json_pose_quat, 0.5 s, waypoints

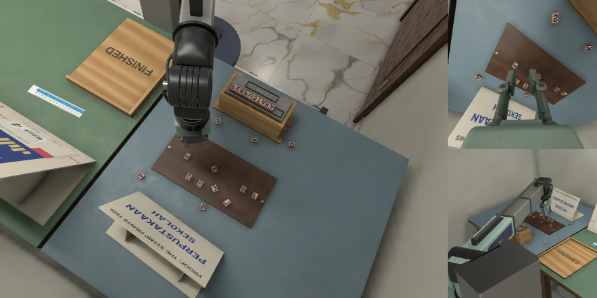R 439 -747 92, 0 0 -100, 81 59 0, 26. Camera 603 -979 743, -13 36 -92, 86 50 7
{"arm": {"position": [0.439, -0.747, 0.092], "rotation": [0.001, 0.455, 0.891, 0.000], "gripper": 0.026}}

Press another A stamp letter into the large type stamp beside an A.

{"arm": {"position": [0.359, -0.859, 0.044], "rotation": [0.000, 0.729, 0.684, -0.002]}}
